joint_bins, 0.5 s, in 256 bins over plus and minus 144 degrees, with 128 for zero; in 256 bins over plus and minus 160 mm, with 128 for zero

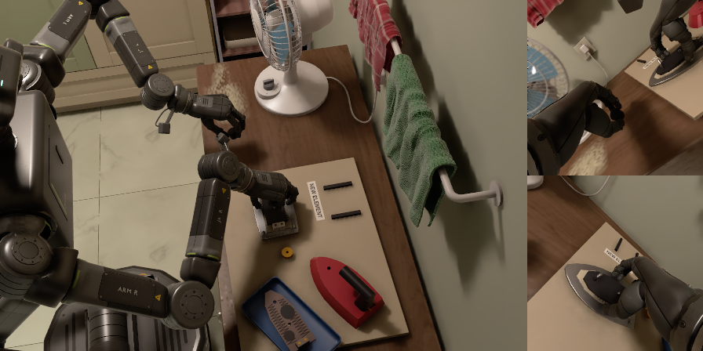R joints 56 13 -65 96 18 -91 63, 520 3 41, 4 -2 -100, 100 0 4, 58, tips 15 10 124, 24 83 125, 7 83 126, -10 42 58, -22 41 52. L joints 96 66 -123 130 2 -50 95, 455 215 72, 36 -8 -93, -90 21 -37, 20, tips 15 -29 124, 23 -62 126, 6 -65 126, -10 -41 64, -21 -39 58. Torso joints 285. Camera 422 -836 1343, 6 58 -82, 98 -19 -6

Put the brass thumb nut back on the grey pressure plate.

129 129 129 130 130 128 126 139 128 135 128 128 124 128 127 124 127 128 126 133 129 126 133 128 128 128 128 128 128 128 44 128 128 128 128 128 128 128 128 128 128 128 128 128 128 128 128
